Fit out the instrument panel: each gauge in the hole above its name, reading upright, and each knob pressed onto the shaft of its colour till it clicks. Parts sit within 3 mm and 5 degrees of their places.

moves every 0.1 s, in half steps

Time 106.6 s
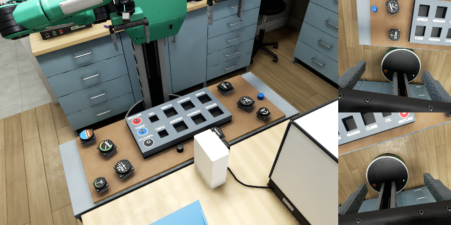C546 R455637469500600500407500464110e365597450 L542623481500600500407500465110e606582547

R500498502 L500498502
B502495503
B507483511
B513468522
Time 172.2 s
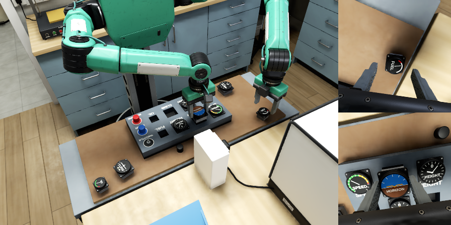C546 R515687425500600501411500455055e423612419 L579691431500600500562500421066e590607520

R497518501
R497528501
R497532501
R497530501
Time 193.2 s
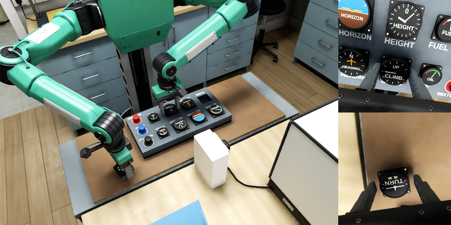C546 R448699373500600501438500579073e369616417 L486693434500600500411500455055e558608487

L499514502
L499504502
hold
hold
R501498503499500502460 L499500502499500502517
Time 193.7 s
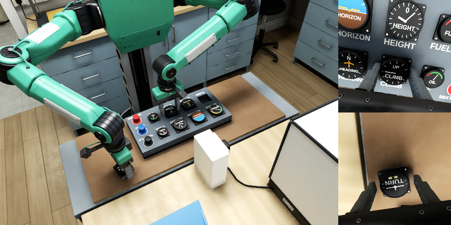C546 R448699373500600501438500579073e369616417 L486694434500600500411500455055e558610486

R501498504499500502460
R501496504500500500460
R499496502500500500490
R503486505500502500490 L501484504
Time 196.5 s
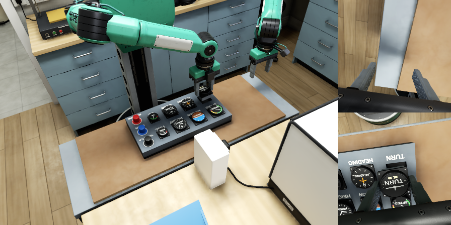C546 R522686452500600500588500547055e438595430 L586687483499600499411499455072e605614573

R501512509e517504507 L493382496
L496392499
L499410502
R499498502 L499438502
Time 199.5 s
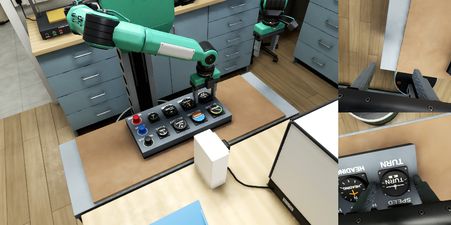C546 R523694453500600500589500545072e441598430 L585662483500600500411500455072e603607575

R475440492
R454440481
R436452471
R431460467
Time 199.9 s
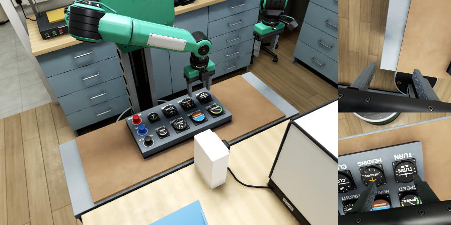C546 R517683450501600500589500545072e431591428 L585662483500600500411499455072e603607575

R450440478
R480416491
R497412501501500503500
R499430504e492470512
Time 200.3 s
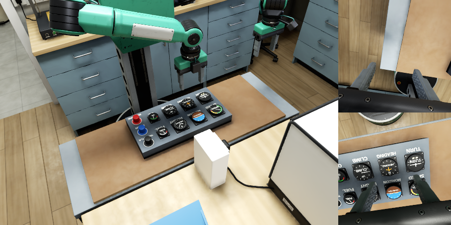C546 R509668446500600500589500545072e421584428 L585662483500600500411500455072e603607575

R497460501
hold
R496498501
hold
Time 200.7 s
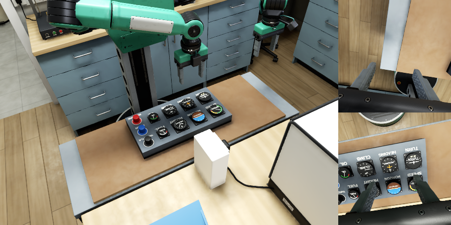C546 R509663446500600500589500545072e421581429 L585662483500600500411500455072e603607575

hold
hold
hold
hold
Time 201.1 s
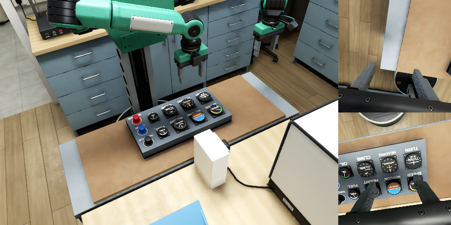C546 R509663446500600500589500545072e421581429 L585662483500600500411500455072e603607575

hold
hold
hold
hold
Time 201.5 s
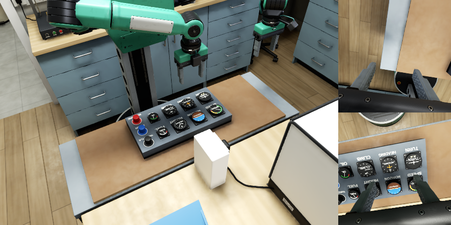C546 R509663446500600500589500545072e421581429 L585662483500600500411500455072e603607575

done
